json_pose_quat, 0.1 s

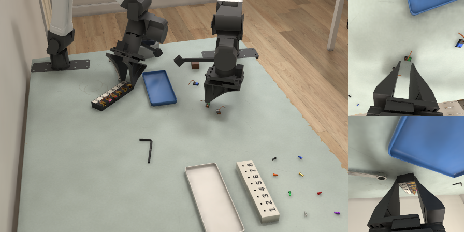R 235 -66 22, 42 -36 -83, 66 75 1, 39. L 381 165 36, 1 -2 -100, -92 39 -2, 26. Camera 1439 -39 731, -81 8 -58, 11 99 -2
{"right": {"position": [0.235, -0.066, 0.022], "rotation": [0.272, 0.339, 0.895, -0.099], "gripper": 0.039}, "left": {"position": [0.381, 0.165, 0.036], "rotation": [0.001, 0.551, -0.834, 0.011], "gripper": 0.026}}

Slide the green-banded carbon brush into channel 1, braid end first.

{"right": {"rotation": [0.272, 0.339, 0.895, -0.098], "gripper": 0.035}, "left": {"position": [0.379, 0.166, 0.025], "rotation": [0.003, 0.551, -0.835, 0.007]}}
